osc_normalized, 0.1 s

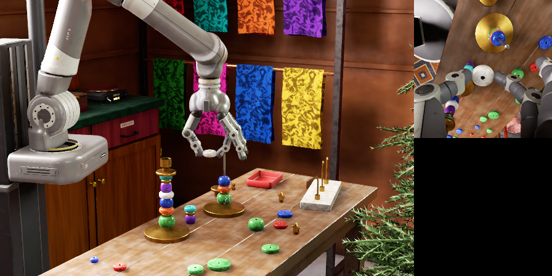R 505 57 199, 0 0 -100, 100 8 0, 34, tips 0 -30 176, 30 94 176, 0 27 178, -30 96 176. Camera 934 -1740 669, -23 95 -23, 97 24 0

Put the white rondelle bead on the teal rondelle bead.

[-0.053, -0.089, -0.104, 0.002, 0.000, -0.053, 0.74, 0.000, 0.000, 0.000, 0.000, 0.000, 0.000, 0.000, 0.000, 0.000, 0.000, 0.000, 0.000]
